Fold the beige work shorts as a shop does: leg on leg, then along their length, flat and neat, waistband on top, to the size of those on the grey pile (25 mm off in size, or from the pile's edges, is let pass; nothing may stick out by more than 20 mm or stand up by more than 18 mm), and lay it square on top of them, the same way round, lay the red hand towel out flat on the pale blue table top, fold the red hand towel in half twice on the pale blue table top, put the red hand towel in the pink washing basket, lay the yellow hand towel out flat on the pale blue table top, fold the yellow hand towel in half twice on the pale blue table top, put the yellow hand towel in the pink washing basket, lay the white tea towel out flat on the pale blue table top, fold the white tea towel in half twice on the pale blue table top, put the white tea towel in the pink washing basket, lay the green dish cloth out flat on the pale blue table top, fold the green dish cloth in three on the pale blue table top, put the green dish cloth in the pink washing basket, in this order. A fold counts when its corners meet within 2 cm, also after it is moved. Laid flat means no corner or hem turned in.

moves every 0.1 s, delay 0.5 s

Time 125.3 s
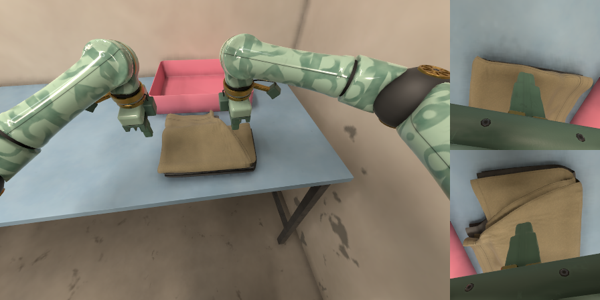C548 R505592355497598517513517402000e571541312 L446593347497599517487483598000e402559284 E492548

B517500500
B518499500
B519499500
B520500500
B521500499
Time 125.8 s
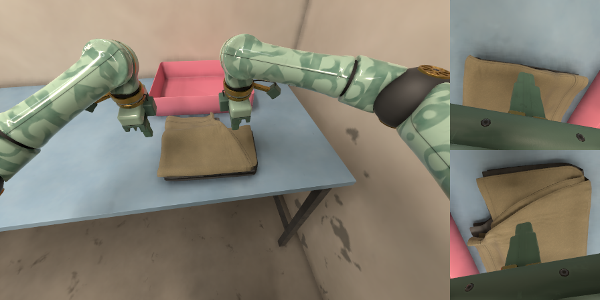C548 R505592355497598517513518402000e571541313 L446593347497598517487483598000e402559285 E492548

B521500499
B521500500
B520500500
B519499500
B517499500
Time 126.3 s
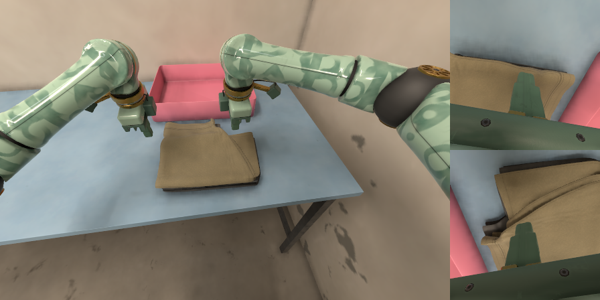C548 R505592355497598517513518402000e571541312 L446593347497598517487483598000e401559284 E492548

B515500500
B513500500
B511500500
B508500500
B505500500
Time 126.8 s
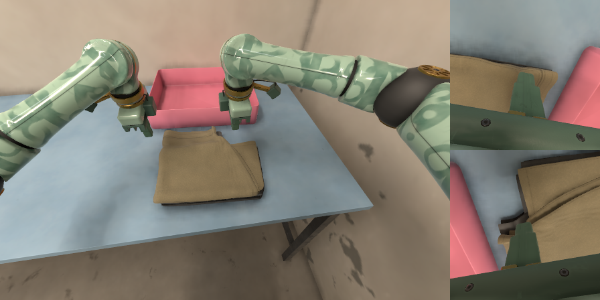C548 R505592355497598517513518402000e571541313 L446593347497598517487483598000e402558285 E492548

hold
hold
hold
R500499499500500500530
hold
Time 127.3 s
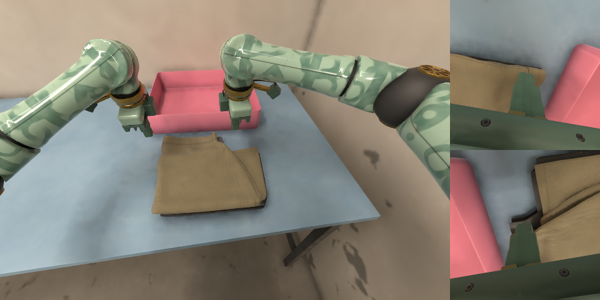C548 R505592355497598517513517402000e571541312 L446593347497599517487483598000e402558284 E492548

hold
hold
R500500500500500500530
hold
hold
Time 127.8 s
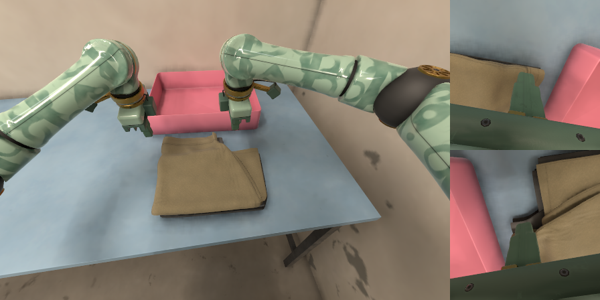C548 R505592355497598517513517402024e571541312 L446593347497598517487483598000e402558284 E492548

hold
hold
hold
L496500497500500496511
L491500494499500492534
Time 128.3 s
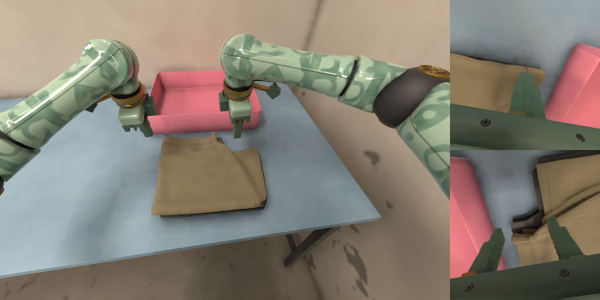C548 R505592355497598517513517402060e571541312 L446593347497598517487483598000e402559284 E492548

R500499499 L485502490498501488500
L483504488498501485522
L481506488498501483500
L481506488498501483522
L482507488498501483500
L483509488498501483509
L483511489499502483500
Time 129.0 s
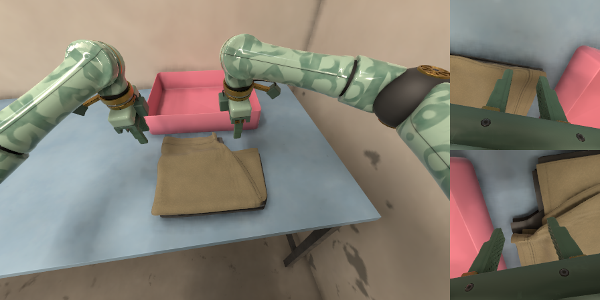C548 R505592355497598517513517402060e571541312 L441594344510598515486486598048e394562278 E492548

L483513490500502483509
L483517490501501483500
L484520490501501483509
L484523490501501483500
L485525491501501483504
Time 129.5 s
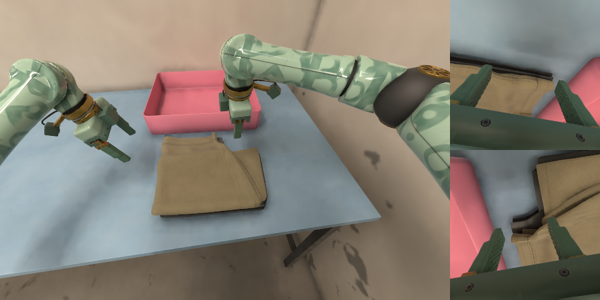C548 R505592355497598517513517402060e571541312 L432598338541591511485495599088e385570265 E492548

L488523493500501486500
L492517495500501490500
L497509497500500495500
hold
hold
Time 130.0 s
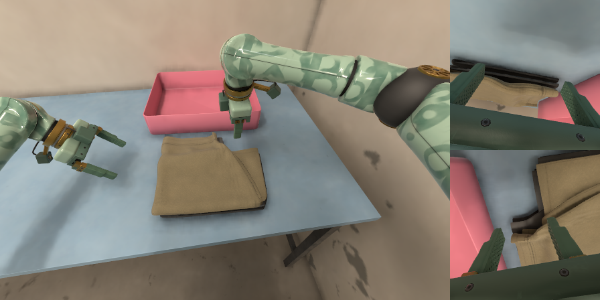C548 R505592355497598517513517402060e571541312 L423609333567573511486498599110e382579255 E492548

hold
R500500498500500501496 L503493500500500503491
R500500496499500501489 L508486500499500506474
R500501494498500502500 L513479500499500509500
R499502492497500502492 L517475500499500512482
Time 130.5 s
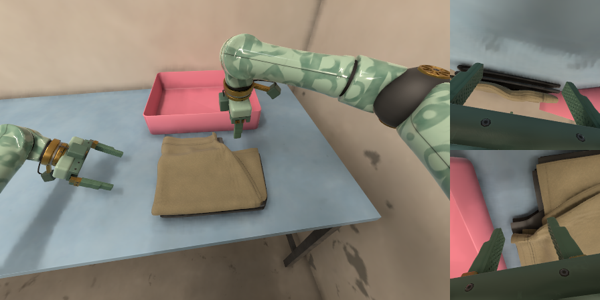C548 R505592355497598517513517402060e571541312 L420615331576564510487500599110e384581253 E492548

R498502491496500502500 L520474501498500513500
R497502491496500503492 L521476501498500513482
R497503491497500503500 L522481501498501513500
R497503490497500502493 L522486501498501513487e508490519
R498502490497500502500 L524491501498500512500
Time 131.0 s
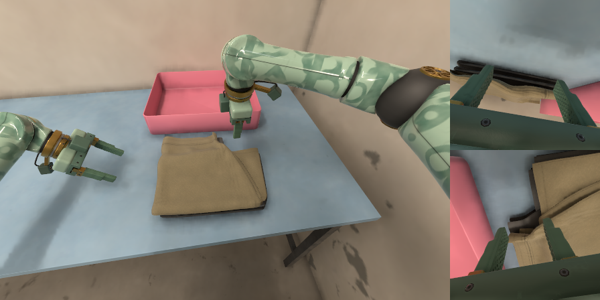C548 R505592353495599515513516402041e572542312 L424608332569572510486500599070e382579254 E492548

R497503490496500503492 L526496501499500512489
R497503488496500503500 L530498502499500511500
R496503486496499503492 L534499502498500510489
R495503487497499503500 L535499501498500510500
R495503487497500503490 L533499501499500510493
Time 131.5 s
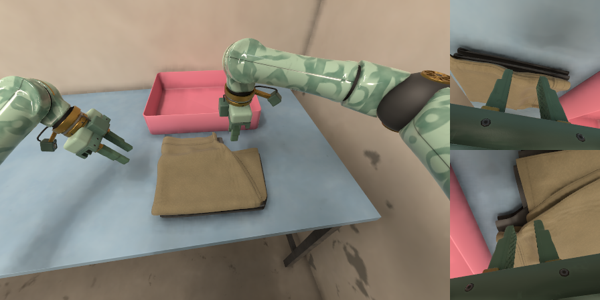C548 R503594348491599509512510401026e573543312 L435598332550586507487500599035e383571262 E492548

R495504489497500502500 L530500501499500510500
R495507491496500502500 L525501501499500509495
R494512494497499502500 L519508502499500506500
R495516497 L513515501500500503500
R496517498 L508519500500500501500
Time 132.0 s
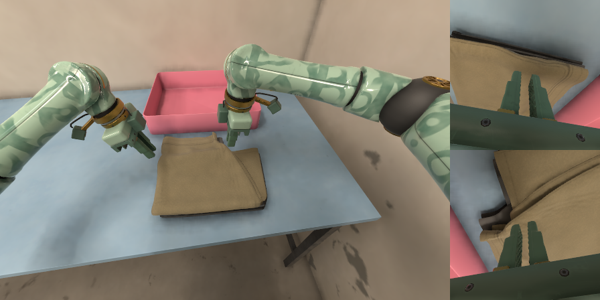C548 R501596342486599502513504401000e575545311 L452598333532595504487500599002e392567274 E492548

R497515499 L504518500e507515497
R499509499 L502511500
hold
L500500499
hold
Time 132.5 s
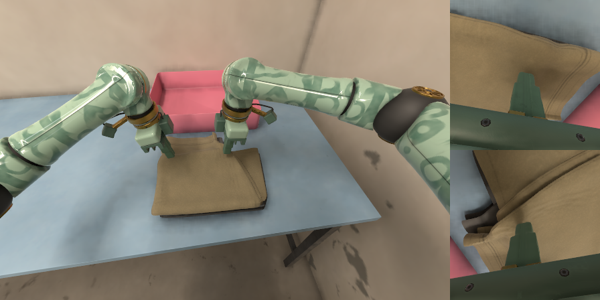C548 R498603339483599498514500401000e574550311 L463603334520598503487500599000e402566281 E492548

hold
hold
R500499500
R500499501
hold
hold
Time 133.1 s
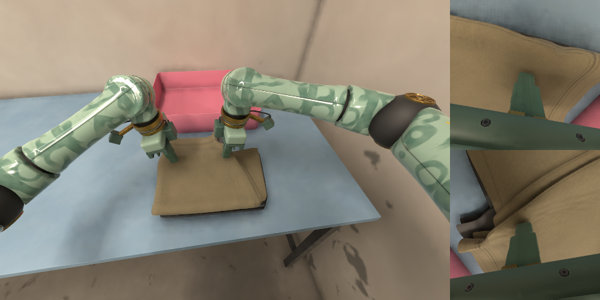C548 R498605339483599498513500401000e574552311 L463607334520598503487500599000e404569281 E492548

hold
R500500499 L500500500
R500502500 L500502500
R500504500 L500503501
R500504500 L500503501
R500504500 L500503501
R500504501 L500504501
R500504501 L500504501
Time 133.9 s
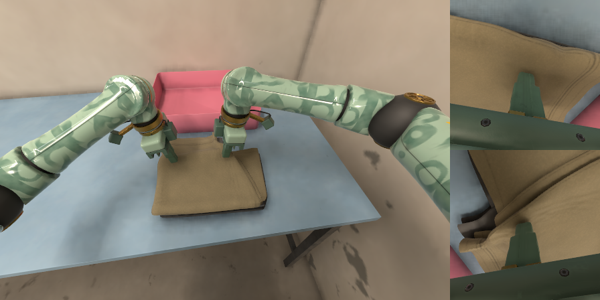C548 R498605339483599498513500401000e573552311 L463607334520598503487500599000e404570281 E492548

R500504500 L500503500
R500503500 L500503500
R500503501 L500503501
R499504501 L500504501
R499504500 L500504501
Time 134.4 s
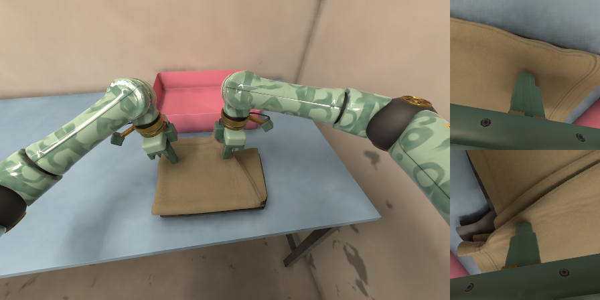C548 R498608340483599498514500401000e573553311 L463609335520598503487500599000e404571281 E492548

R500504500 L499504501
R500504501499500501500 L499504501
R500505501 L500505501
R500506501 L500506501
R500500500 L500500500
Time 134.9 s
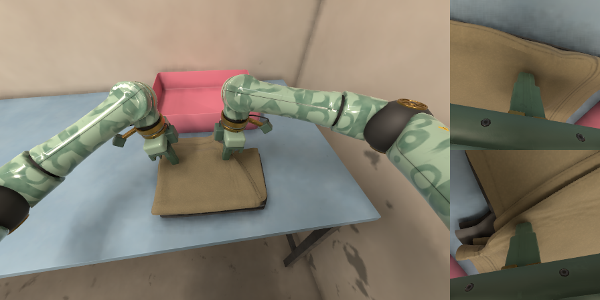C548 R498610340483599498513500401000e572555311 L463611335520598503487500599000e405572280 E492548

hold
L499501500
hold
hold
hold
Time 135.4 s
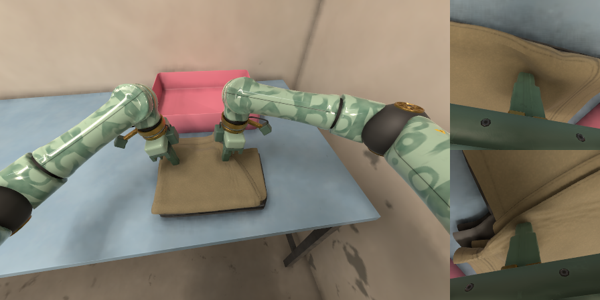C548 R498611341482598497513500401000e572556311 L463612336521598503487499599000e405572281 E492548

R501493500 L499492500499500500500
R501485500501501499500 L499483499
R502477500 L497478499
R503473499500501499510 L495477499500500499518
R505474498500503498500 L490484499501500494500
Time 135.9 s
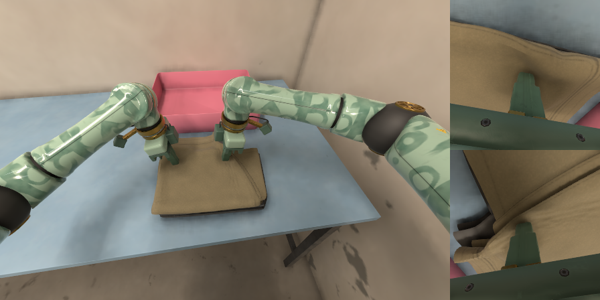C548 R498611341482598497514500401000e572555310 L463611336521598503487500599000e405572280 E492548

R506478497500505497507 L483493498501500490517
R507481495500506496500 L475498498501500489500
R508482493499507496508 L469498498502500488517
R509483492499507497500 L466498497502500488500
R509484491499506497508 L465498496502500488515
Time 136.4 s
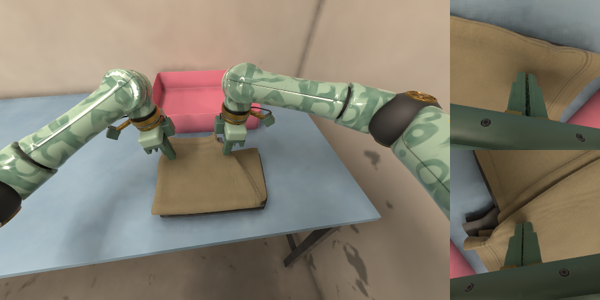C548 R499601340483599498512500401010e574548311 L461602336522598503487500599018e401567281 E492548

R509485491500506496500 L467498496501500488500
R508484492500507496508 L471500496501500489512
R507484492500508497500 L473504496502500489500e490510481
R507484492500509497507 L475508496502500488513
R507485492500509497500 L476513496502500488500
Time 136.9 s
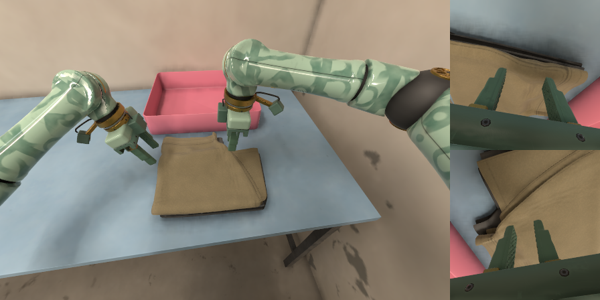C548 R503591337489599499500499400033e576539311 L446601335542591505487500599064e389571269 E492548

R507485492500509497508 L477517496502500488513
R507485491500509497500 L477521496501500488500
R507485492500509497504 L479522496501500489506
R505488493500507498500 L484519497501500491500
R504492495500505498500 L489514498501499494500
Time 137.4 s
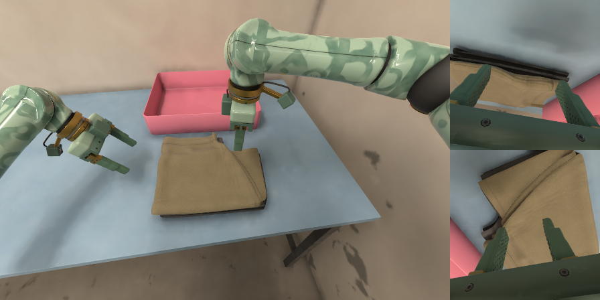C548 R507583333495600500486499401048e578531310 L431603333561579508487500599091e383576259 E492548

R503496497 L494507499501499497500
hold
R500499499
hold
L501499500500500501491
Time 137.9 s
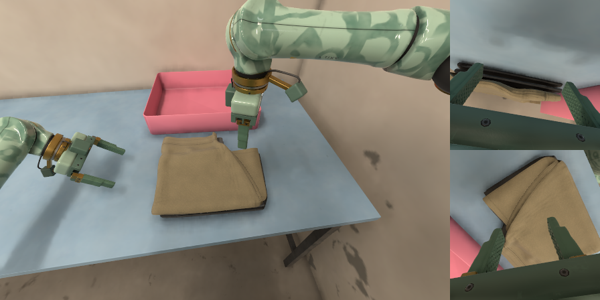C548 R510577329500600501472500404060e580524309 L421613332574567509487501599110e384581254 E492548

L504495500499500503500
L508489500499500506475
L513483501499500509500
L518479502499500512483
L520479502498501514500
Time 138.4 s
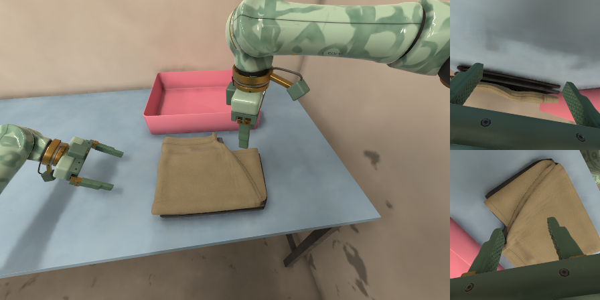C548 R511576328501600500470501405060e580523309 L420615331576564510487500599110e384582254 E492548

L521481502498501514483
L521485503498500513500
L522488503498500513491
L524491503498500514500
L526493503498500515491
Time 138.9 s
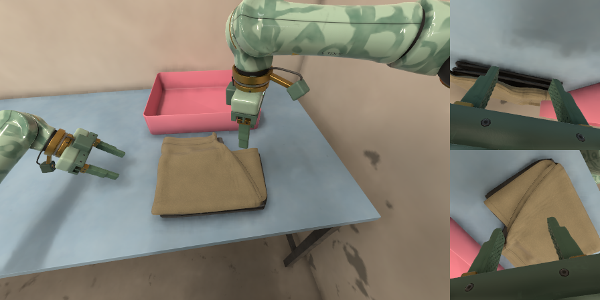C548 R511576328501600500470501405060e580523309 L425609332567574509486500599067e383578255 E492548

L527494503498500516500
L528495503498500516491
L526496503498500515500
L523498503498500514497
L518505502499500511500
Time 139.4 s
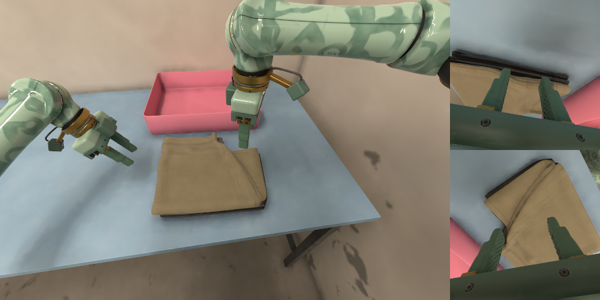C548 R511576328501600500470501405060e580523309 L438601334544590505487500599032e387570268 E492548

L514512501499500506500
L509516501e512512503
L506517500500500501500
L503511500
hold
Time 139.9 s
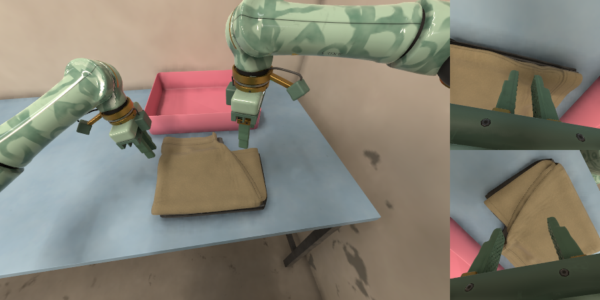C548 R511576328501600500470501405060e580523309 L451600336517598502487500599020e398563280 E492548

L500500499
hold
hold
hold
L500500500
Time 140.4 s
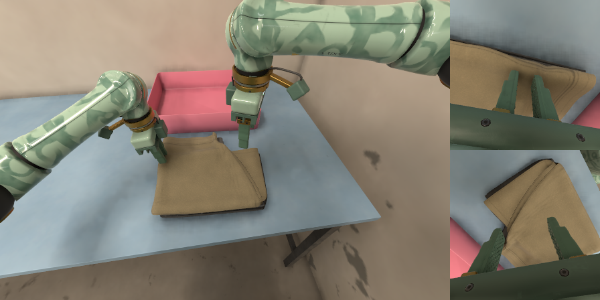C548 R511576328501600500470501405060e580523309 L455607336513599501487500599020e402567281 E492548

L500502500
L500503500
L500504500
L500503501
L500503501
L500503500
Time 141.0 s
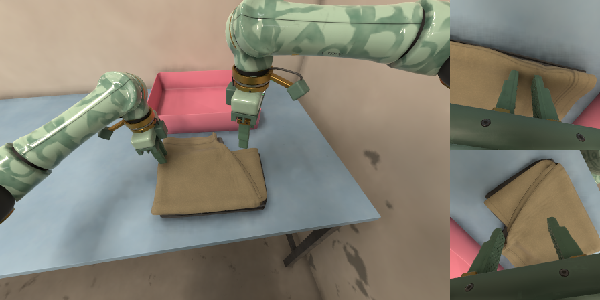C548 R511576328501600500470501405060e580523309 L455608336513599502487500599020e402567281 E492548

L499504500
L499504500
L500504501
L500504501
L500504500500500499500
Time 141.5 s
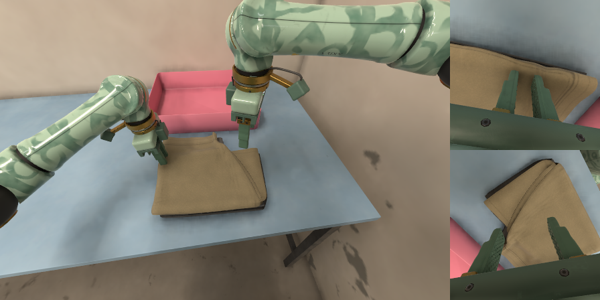C548 R511576328501600500470501405060e580523309 L455610337513599501487500599020e402568280 E492548

L500503500
L500503500
L500503500
hold
hold
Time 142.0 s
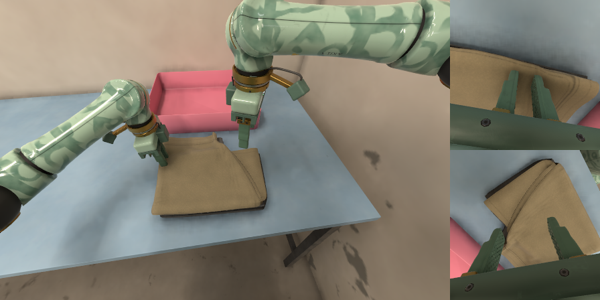C548 R511576328501600500470501405060e580523309 L455612337514599501487500599020e403570280 E492548

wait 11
L500491500
L500482499
L498476498501501500500
L496477497501501499514
L491484497501500493500
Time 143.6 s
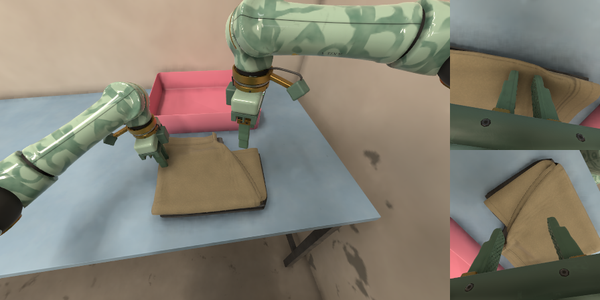C548 R511576328501600500470501405060e580523309 L455613337514599502487500599020e403571280 E492548

L486493496502500487520
L478498495502500484500
L472498494502500483512
L470497494502500483500
L470498494503500483515
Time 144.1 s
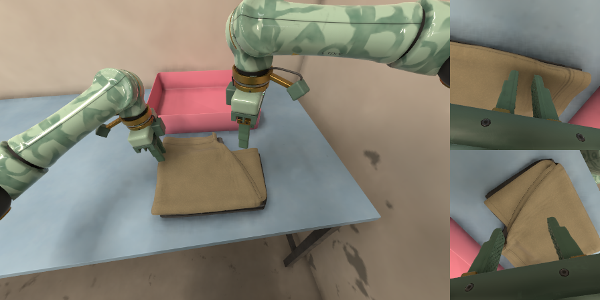C548 R511576328501600500470501405060e580523309 L454605337515599502487499599027e400566281 E492548

L472501495502500485500e486513476
L474504496502500486514
L476510497502500486500
L477515497502500486515
L477520496502500487500
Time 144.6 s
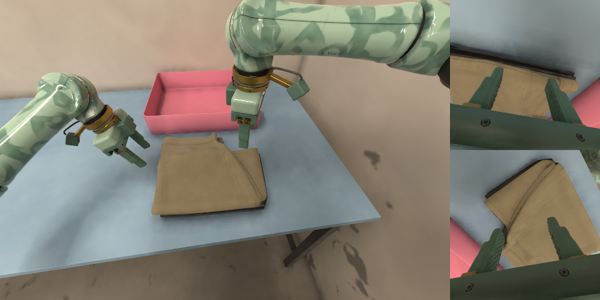C548 R511576328501600500470501405060e580523309 L440602334544590506487500599072e386572265 E492548

L478522496502500488507
L483519497501500490500
L488514498501500492500
L494508499
L498503499500500499500
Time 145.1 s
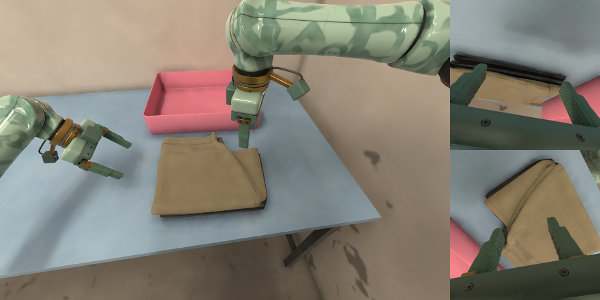C548 R511576328501600500470501405060e580522309 L427607333566575509487499599103e383578256 E492548

hold
hold
R495501501500504500497
R490503503500508500500
R485506505500512500496
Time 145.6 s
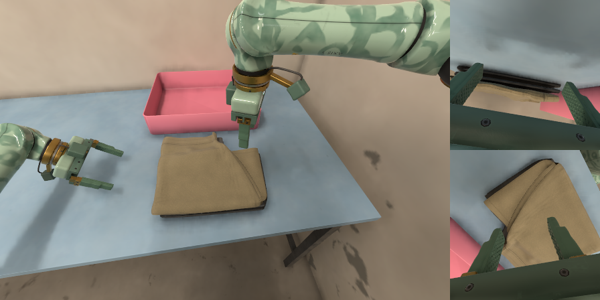C548 R511576328501600500470501405060e580522309 L420615332576564510487499599110e384582254 E492548

R482508506500515501495
R480510507501516501500
R480511507501517500496
R482512507500517500500
R482512507500517501497
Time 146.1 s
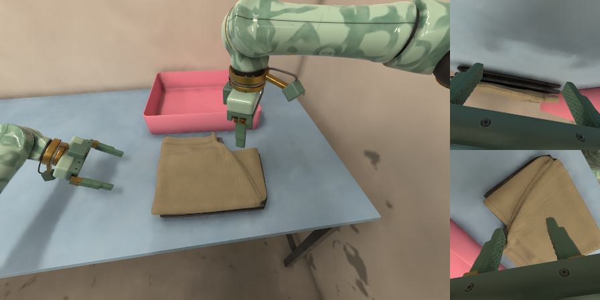C548 R508577329501600500463500407055e576522310 L420615332576564510487500599110e384581254 E492548

R483513506501517501500
R484514505501517501497
R485514506501516500500
R485514506501516500500
R485515506501517501500
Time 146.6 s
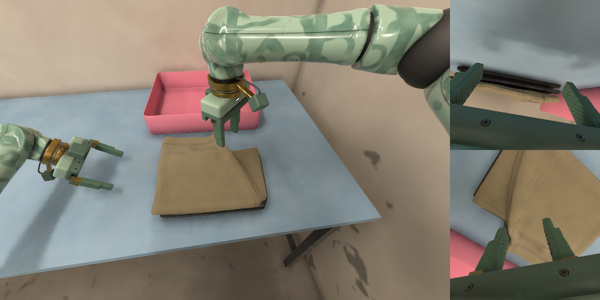C548 R498583333501600499436500423045e565524311 L420615332576565510487500599110e384581254 E492548

R486516505501517501500
R487517505500517500500
R488518505500516500497
R489520504501516501500
R490520504501516501500
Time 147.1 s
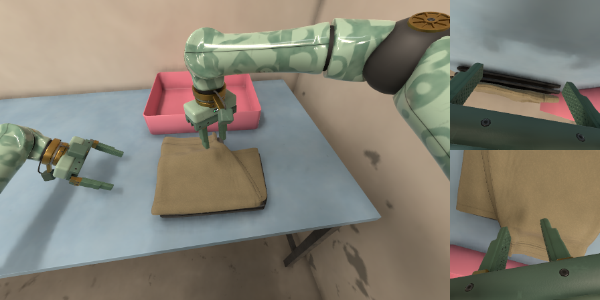C548 R489590337500600500416500446042e555527312 L420615332576565510487500599110e384581254 E492548

R492517503501514500500
R494512502500510500500
R497506501
hold
R501500499501500500500
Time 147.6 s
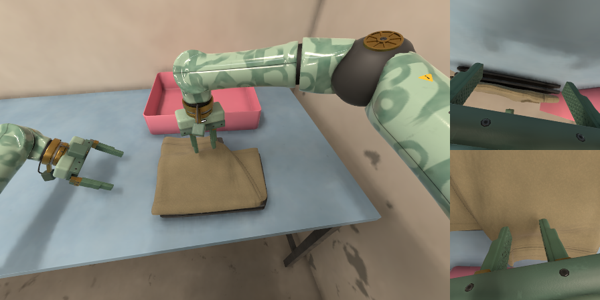C548 R482601340500600500403500475039e547532312 L420615332576565510487500599110e384581254 E492548

hold
hold
hold
R500501500
R500503500
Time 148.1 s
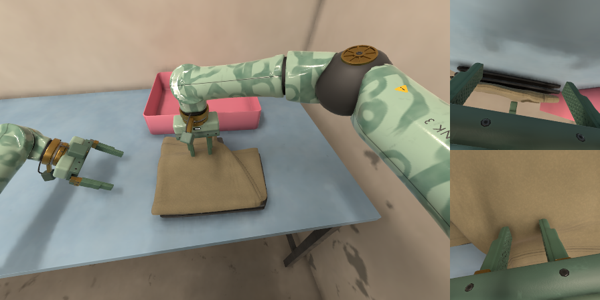C548 R480605341500600499401500487039e544534312 L420615332576565510487500599110e384581254 E492548

R500504500
R500504501
R500504501
R500504500
R500503500
R500503500
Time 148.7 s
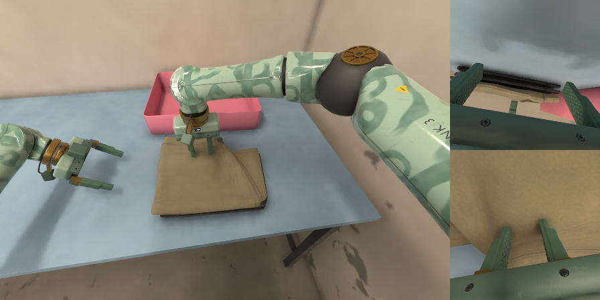C548 R480606341500600500401500487039e544535312 L420615332576565510487500599110e384581254 E492548

R500504500
R501505500
R501505500
R500505501
R500506501
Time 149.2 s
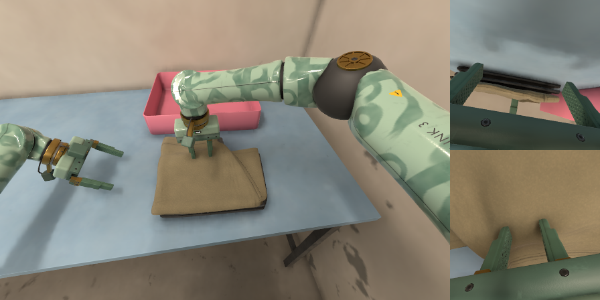C548 R480609342500600500401500487039e543536312 L420615332576565510487500599110e384581254 E492548

R500500500
R501499499
hold
hold
hold
